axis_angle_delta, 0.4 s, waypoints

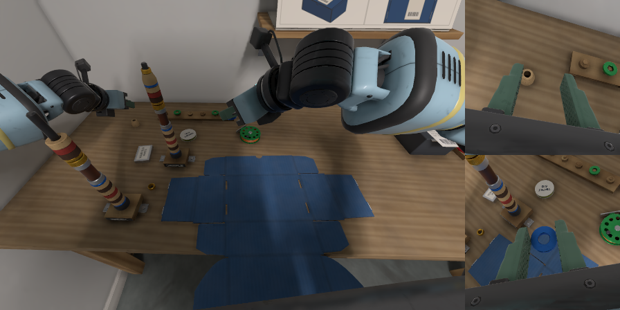R 545 -39 1023, 58 50 -65, 66 -75 1, 29. L 764 304 919, 76 -4 -65, -6 -100 -1, 43. Base. Head -6 49. Camera 208 -8 1259, 66 -7 -75, -10 -99 0

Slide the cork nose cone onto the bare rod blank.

right position: -3.6 8.5 3.7; rotation: 0.02 0.02 1.00 10.2; gripper: 2.5
left position: 2.5 1.3 -5.6; rotation: 0.16 -0.91 0.39 0.2
base: 0.0 0.0 0.0
head: 0.0 -0.1
